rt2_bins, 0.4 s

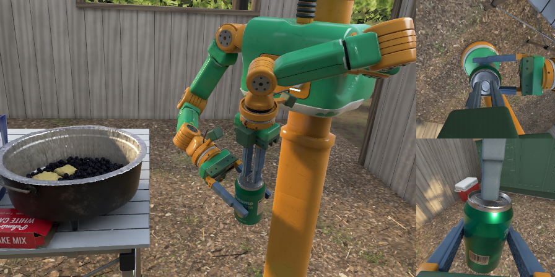R 286 41 83, 8 92 -39, 94 -19 -27, 64. L 305 36 158, -26 -14 -96, -14 -97 18, 15. Camera 925 361 508, -76 -54 -37, -60 80 5

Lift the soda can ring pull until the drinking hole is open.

0 122 129 130 131 156 123 80 128 128 130 126 115 131 207
